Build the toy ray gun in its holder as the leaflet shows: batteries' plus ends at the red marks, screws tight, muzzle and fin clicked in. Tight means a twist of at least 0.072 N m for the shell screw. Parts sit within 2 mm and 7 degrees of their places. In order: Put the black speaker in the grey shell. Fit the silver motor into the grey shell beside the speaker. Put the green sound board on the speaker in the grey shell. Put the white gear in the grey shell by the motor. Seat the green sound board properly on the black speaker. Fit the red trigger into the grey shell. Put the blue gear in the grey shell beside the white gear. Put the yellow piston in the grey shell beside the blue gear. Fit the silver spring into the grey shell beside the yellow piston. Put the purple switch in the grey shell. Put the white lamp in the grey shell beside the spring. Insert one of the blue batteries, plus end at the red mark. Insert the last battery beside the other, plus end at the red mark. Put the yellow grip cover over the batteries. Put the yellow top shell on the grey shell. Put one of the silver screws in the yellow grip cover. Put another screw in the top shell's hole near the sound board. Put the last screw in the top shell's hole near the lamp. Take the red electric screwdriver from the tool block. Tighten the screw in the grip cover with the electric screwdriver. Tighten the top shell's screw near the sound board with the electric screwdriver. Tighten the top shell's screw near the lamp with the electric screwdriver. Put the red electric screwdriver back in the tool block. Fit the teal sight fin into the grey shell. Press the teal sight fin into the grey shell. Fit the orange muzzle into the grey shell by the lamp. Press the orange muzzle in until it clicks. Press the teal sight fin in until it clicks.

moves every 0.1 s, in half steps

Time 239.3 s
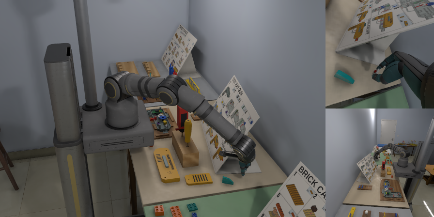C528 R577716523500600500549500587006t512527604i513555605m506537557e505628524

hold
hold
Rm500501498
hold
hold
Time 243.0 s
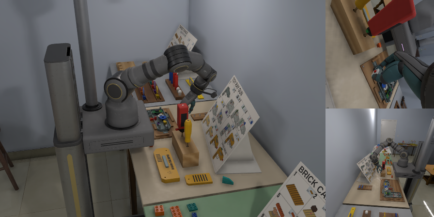C528 R524698612502595531409515460007t513527604i513555605m506538553e511609553

R379560528501534502500
R383558526501534502500
R395552523500532500500
R415542517500526500500
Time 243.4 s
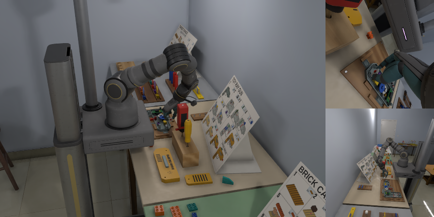C528 R505708616508595530404515477007t513527604i513555605m506538553e511608553

R446526510
R473512503501508502500
R491504501
hold
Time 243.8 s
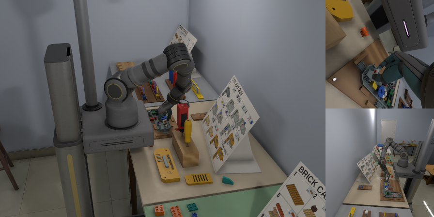C528 R500710617509595530403515482007t513527604i513555605m506538553e511608554

hold
hold
R499516498
R498530497
R498536497
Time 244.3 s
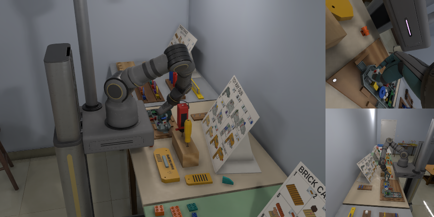C528 R500713617509595530403514483007t513527604i513555605m506538553e512610554

R499530498
R499524498
R499520498
R498514497
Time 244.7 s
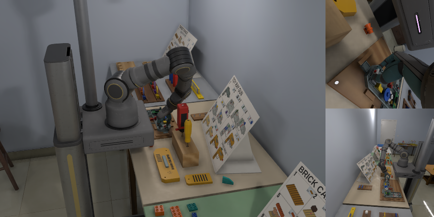C528 R500717617509595530403514482007t513527604i513555605m506538553e514613556

hold
R497502495
R497500495498500501500
R500500500486500505500
